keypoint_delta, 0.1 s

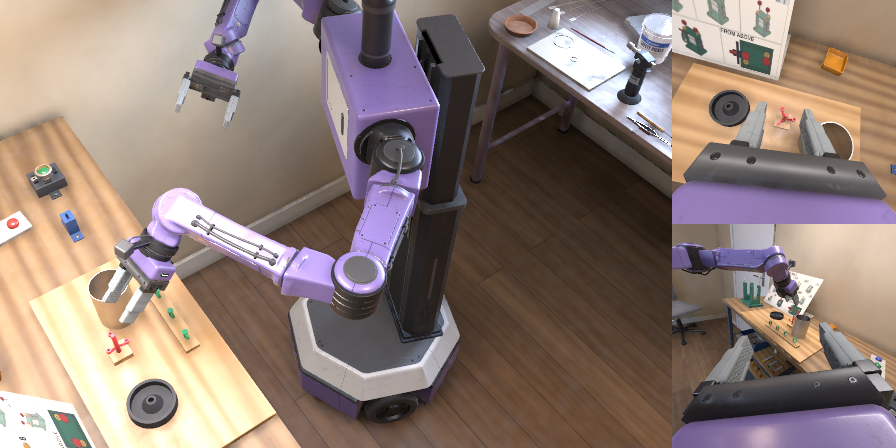R -268 1073 1199, -13 7 -99, -93 -35 10, 94. L -375 1139 754, -53 70 -48, -66 1 75, 48. Base. Camera 2181, 1 77 64, 100 -1 0

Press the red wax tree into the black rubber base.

R500500500 L474542497512509499517509504
